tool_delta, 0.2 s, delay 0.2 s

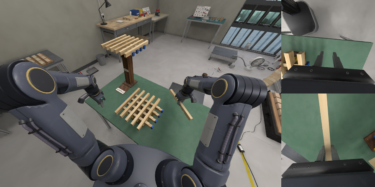R 315 619 434, 0 100 1, -96 0 -30, 17. L -287 565 382, 0 100 0, -82 0 58, 30. Base. Camera 771, 0 76 65, 100 0 0

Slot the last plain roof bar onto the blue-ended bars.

R517574463500501535483 L530520500500500500500 B500500500
